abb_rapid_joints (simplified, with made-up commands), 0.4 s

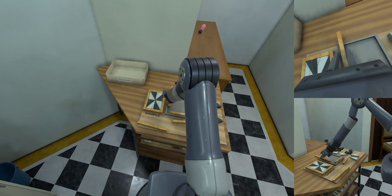R joints -14 58 85 -121 15 -46, 674 103 54, 71 -5 -70, -6 -100 0, 25. Torso joints 528. Base. Camera 18 167 750, 65 11 -76, 16 -99 0
MoveAbsJ [-13.9,58.1,85.5,-120.8,14.5,-45.9], v10, fine, tool0;
g_MoveTo 25.4;
Set_torso [527.7];
Set_base [0.0,0.0,0.0];

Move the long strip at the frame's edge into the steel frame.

MoveAbsJ [-13.8,58.4,85.4,-121.2,14.6,-45.4], v10, fine, tool0;
g_MoveTo 6.4;
Set_base [0.1,0.1,0.0];
